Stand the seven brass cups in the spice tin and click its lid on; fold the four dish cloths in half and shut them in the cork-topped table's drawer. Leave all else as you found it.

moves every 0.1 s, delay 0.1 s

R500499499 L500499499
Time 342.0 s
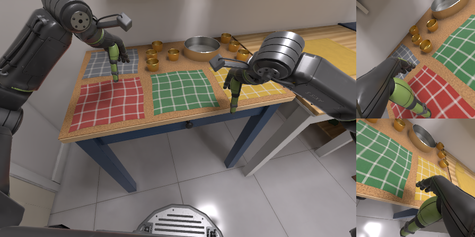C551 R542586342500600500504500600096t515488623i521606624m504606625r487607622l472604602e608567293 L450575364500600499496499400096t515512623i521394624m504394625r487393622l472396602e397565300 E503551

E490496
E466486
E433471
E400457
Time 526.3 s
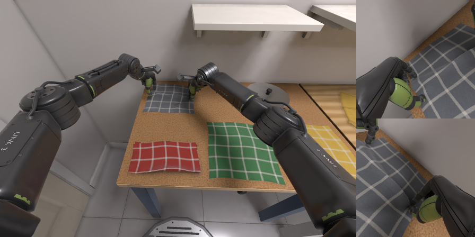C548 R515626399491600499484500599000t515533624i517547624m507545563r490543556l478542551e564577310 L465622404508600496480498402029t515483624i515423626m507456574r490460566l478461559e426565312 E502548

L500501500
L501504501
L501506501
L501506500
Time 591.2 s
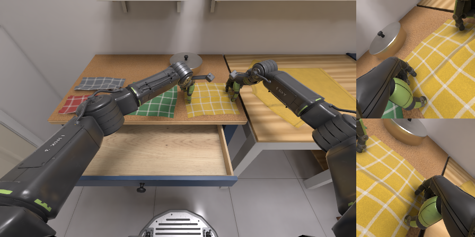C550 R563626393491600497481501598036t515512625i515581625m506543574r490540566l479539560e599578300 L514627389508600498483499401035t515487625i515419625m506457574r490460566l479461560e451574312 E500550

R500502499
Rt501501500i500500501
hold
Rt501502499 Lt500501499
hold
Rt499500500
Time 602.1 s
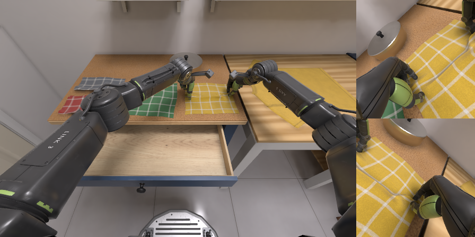C551 R563626393491600498481500598000t516545622i516560624m506545562r490543556l478542551e598578299 L514627392508600495483496401020t515477624i515427626m506456575r490460566l479461560e455570312 E500550

L499502493i500501500
L499502493i500503500
Li501505500
Li501507499
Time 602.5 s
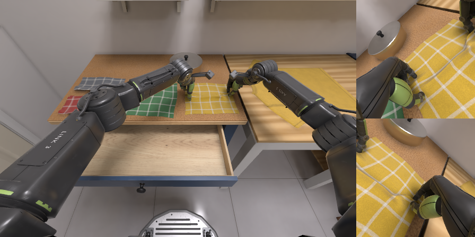C551 R563626393491600498481500598000t516545622i516560624m506545562r490543556l478542551e599578299 L514627391508600495483497401022t515477624i514424626m506456575r490460566l479461560e453570312 E500550

Li501508499
Li501509499
Li501509499
Li501509499
L499502496501500500500i501509499
L499501496503500500500
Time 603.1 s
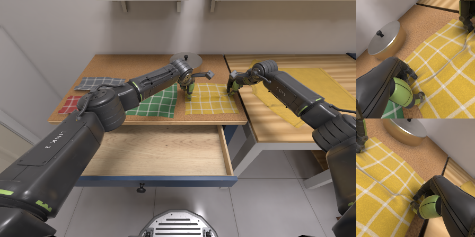C551 R563626393491600498481500598000t516545622i516560624m506545562r490543556l478542551e599578299 L514627390508600495483496401020t515477624i515428626m506456574r490460566l479461560e453570312 E500550

Li501506499
hold
Li500501499
Lt500501501i500496501
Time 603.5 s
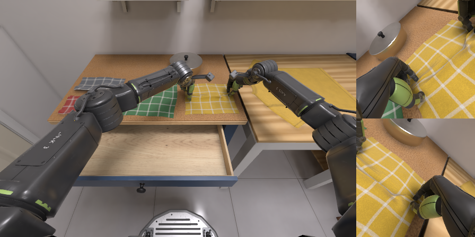C551 R563626393491600498481500598000t516545622i516560624m506545562r490543556l478542551e599578299 L514627390508600498483499401015t515476624i516435625m506456575r490460566l479461560e451571312 E500550

Li499495501
Li499495501
Lt500495500i499503500
Lt501485496i502515496m500500498r500500498l500500499
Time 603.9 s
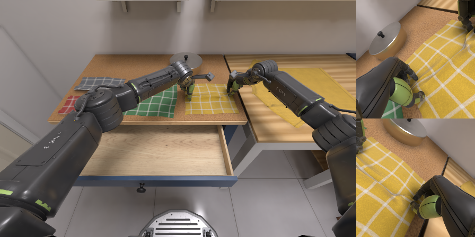C551 R563626393491600498481500598000t516545622i516560624m506545562r490543556l478542551e599578299 L514627390508600497483499401016t515476625i515432625m506456575r490460566l479461560e451571312 E500550

Lt503469489i505530489m500500497r500500497l500500497
Lt505461482i507536482m500500497l501500497
Lt503476489i502522489m500500497r500500497
Lt501481492i499517492m500500497r500500497l501499498
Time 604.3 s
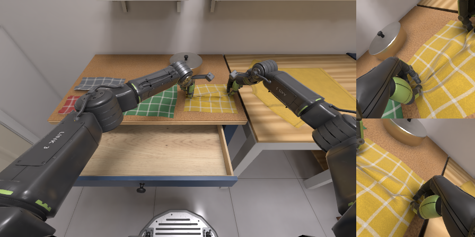C551 R563626393491600498481500598000t516545622i516560624m506545562r490543556l478542551e599578299 L514627390508600498483499401000t515461621i518446622m506456571r490460563l479461557e451571312 E500550

Lt502485495i501514494m500500497r500500497l501499498
Lt502490497i501510497m500500497r500500497l500500498
Lt501495499i500506498m500500497r500500497l500500498
L497501499t501498500i500504499m500500497l500500498
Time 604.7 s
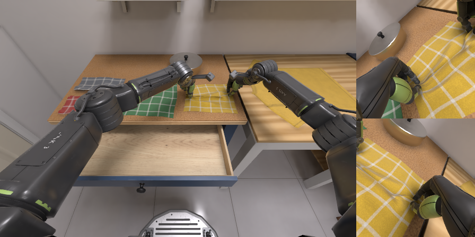C551 R563626393491600498481500598000t516545622i516560624m506545562r490543556l478542551e598578299 L514627390508600498483499401000t515460622i517446623m507456568r491460560l479460554e451571312 E500550

Li500503500m500500497r500499498l500499498
Lt501496499i500504499m500500497l500499498
Lt501495499i500505499m500499498r499499498
Lt502494499m500499498r499499499l500499499
hold
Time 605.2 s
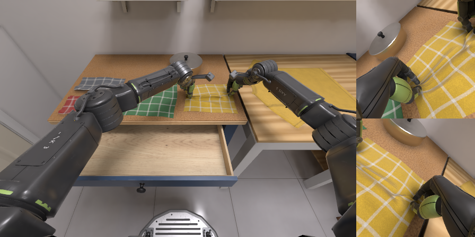C550 R563626394491600498481500598000t516545622i516560624m506545562r490543556l478542551e598578300 L514627390508600498483499401000t514462623i517446624m507455563r490459557l478459551e451571313 E500550

Lt502493498i501505498r500498499
Li501506498
L498501499
R499496499 L498499499
R499493498 L498496499500499500500
R500491498 L498493499
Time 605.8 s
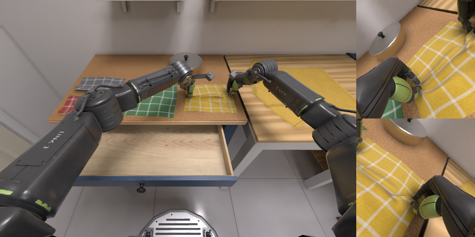C551 R563625393491600498481500598000t516545622i516560624m506545562r490543556l478542551e599577299 L514626390508600498484499401000t514461623i517446624m507455563r490457556l478458551e451571312 E500550

R500491498 L498491499t502493498
R499492498 L499491499
R499492498 L499491498
R499492498 L499491498
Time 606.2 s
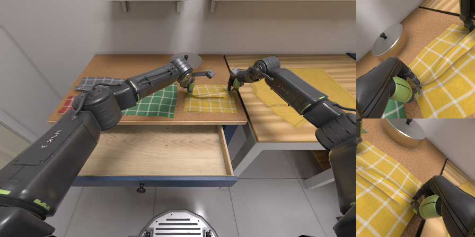C551 R563622393491600498481500598000t516545622i516560624m506545562r490543556l478542551e600576299 L514623390508600498484499401000t514461623i517446624m507455563r490457556l478458551e450569313 E500550

R499491498 L499491499t502493498i501507498
R499491498 L499491499
R499492498 L499491499
R499492498 L499491499501500499500t502492497i501507497
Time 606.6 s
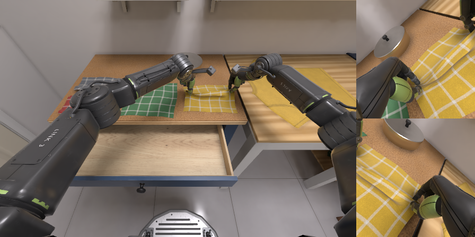C551 R563619393491600498481500598000t516545622i516560624m506545562r490543556l478542551e600575299 L513621390508600498484499401000t514461623i517446624m507455563r490457556l478458551e450568313 E500550

R499491499 L499492499
R499491499 L499492499e500492501
R499493498 L499492498t502492498e502493502
hold
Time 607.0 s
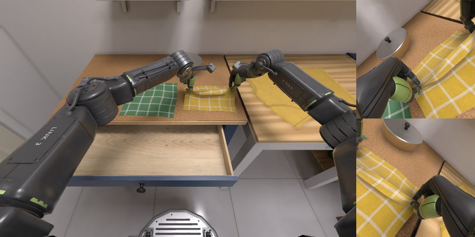C551 R563616393491600498481500598000t516545622i516560624m506545562r490543556l478542551e600574299 L514617390509600499484500401000t514461623i517446624m507455563r490457556l478458551e449566313 E500550

hold
L499499499
hold
R499498499
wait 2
R499494498 L499495498
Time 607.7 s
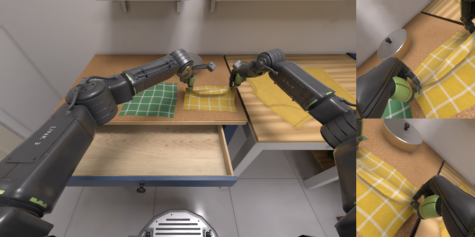C551 R563616392491600498481500598000t516545622i516560624m506545562r490543556l478542551e601574299 L514617390509600498484500401000t514461623i516446624m507455563r490457556l478458551e449565313 E500550

R499490496 L499490498
R499484495 L498484497
R499480494 L498480496
R499479494 L498478496
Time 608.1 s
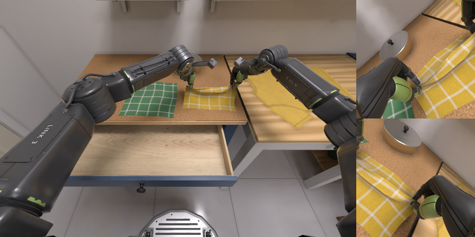C551 R563611391491600498481500598000t516545622i516560624m506545562r490543556l478542551e602572299 L513612389509600499484500401000t514461623i516446624m507455563r490457556l478458551e448564314 E500550

R499479494 L499479496
R499478494 L499478496
R498479493 L499479494
R498480490 L497480490
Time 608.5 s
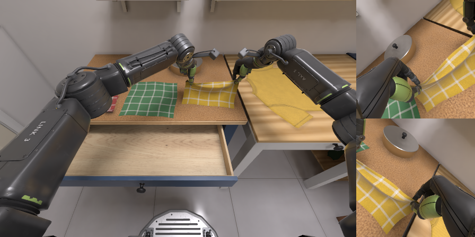C551 R563602389491600498481500598000t516545622i516560624m506545562r490543556l478542551e604568298 L513603388509600499484500401000t514461623i516446624m507455563r490457556l478458551e446559314 E500550

R497481486 L497482486
R496484479500501500500 L495485479
R494487473 L494488472e481493500
R493490470 L491490470e478492499
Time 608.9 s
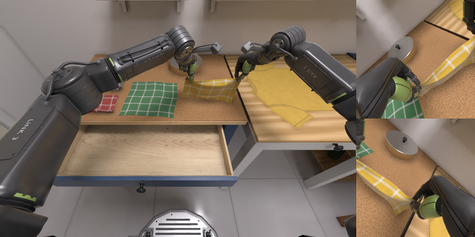C551 R562595380491600499482500598000t516545622i516560624m506545562r490543556l478542551e609566294 L512596380509600499484500401000t514461623i516446624m507455563r490457556l478458551e439556314 E500550

R491492469 L490493469e478496498
R488495470500499500500 L488496469
R486497470 L487497470
R485499471499499500500 L485499471
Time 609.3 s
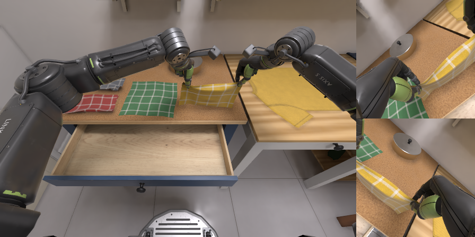C551 R558593368492600499481499598000t516545622i516560624m506545562r490543556l478542551e615566289 L508594367509600499484501401000t514461623i516446624m507455563r490457556l478458551e429555312 E500550

R484500471499499500500 L484501471
R483501471 L483502472
R483502472500499500500 L483502472
R483504472500498500500 L483504473
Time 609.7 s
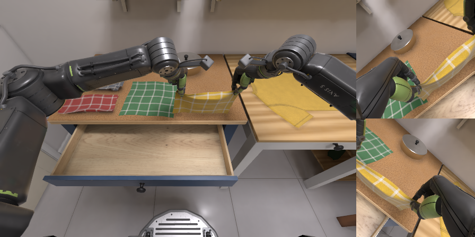C550 R551594356492600499480500598000t516545622i516560624m506545562r490543556l478542551e617566286 L501595355509600499484501401000t514461623i516446624m507455563r490457556l478458551e419556310 E500550

R483505474 L483506474
R484508478499499500500 L484509478e481503492
R484511483499499500500 L485512484
R485514487500498500500 L486515488
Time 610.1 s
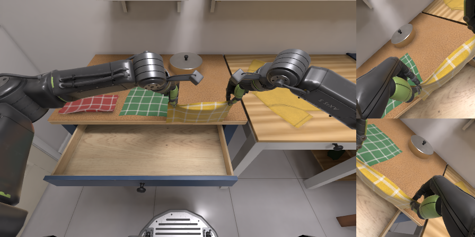C550 R545599347492600498478500598000t516545622i516560624m506545562r490543556l478542551e618568285 L495600346509600499484501401000t514461623i516446624m507455563r490457556l478458551e411559306 E500550

R486516491 L487517491
R487517494500499500500 L487517495
R488518496500499500500 L488518497
R489520498500498500500 L489519498
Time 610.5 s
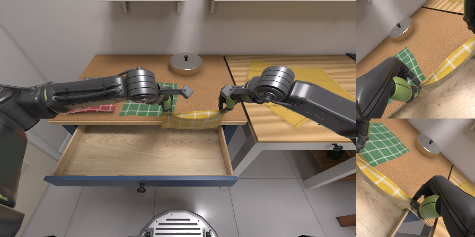C550 R540606344492600498476500597000t516545622i516560624m506545562r490543556l478542551e616572285 L490607344509600499484500401000t514461623i516446624m507455563r490457556l478458551e406563303 E500550

R489520499 L489520499
R489519499500499500500 L489520500
R490519499 L490519499
R490519499500499500500 L490518499
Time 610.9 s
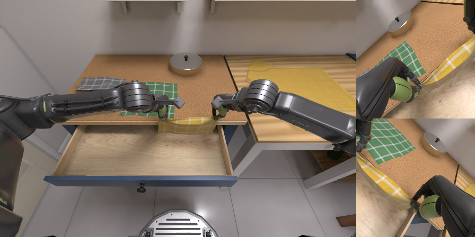C550 R535615344492600497474500597000t516545622i516560624m506545562r490543556l478542551e614577287 L485616343509600498484500401000t514461623i516446624m507455563r490457556l478458551e402568300 E500550

R491517499501499500500 L491517499e494505495
R493516498 L493516498
R495514497500499500500 L495514497
R496514496500498500500 L496513496
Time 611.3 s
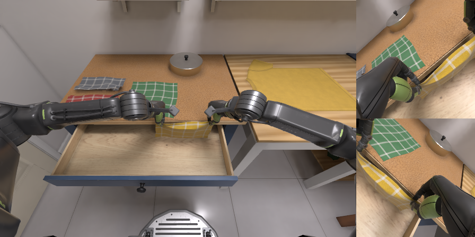C550 R532622343491600498473500596000t516545622i516560624m506545562r490543556l478542551e612580287 L482623343509600499484500401000t514461623i516446624m507455563r490457556l478458551e400570298 E500550

R497515495 L497514495
R498514494500498500500 L498514494
R499513493500498500500 L499514493
R499513492 L499513492
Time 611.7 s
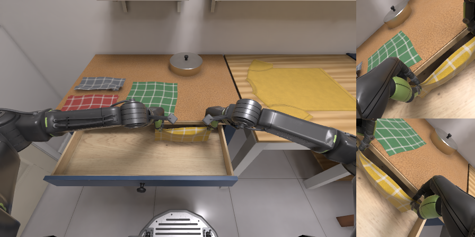C550 R532628341492600497470500595000t516545622i516560624m506545562r490543556l478542551e612583286 L482630341509600499484500401000t514461623i516446624m507455563r490457556l478458551e399574296 E500550

R499513490500498500500 L499512490
R500512489 L499511489500501500500
R500511489500498500500 L499511489
R499510488500498500500 L500511488
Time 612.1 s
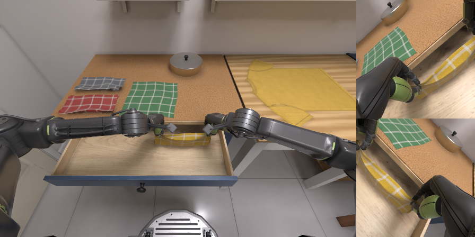C550 R531634337492600497468500595000t516545622i516560624m506545562r490543556l478542551e613585283 L481635337509600498483500401000t514461623i516446624m507455563r490457556l478458551e398578294 E500550

R500510488501498500500 L500510488
R500510487500498500500 L500510487e499504498
R500510488500498500500 L500510488
R500510488500498500500 L500510488500501500500
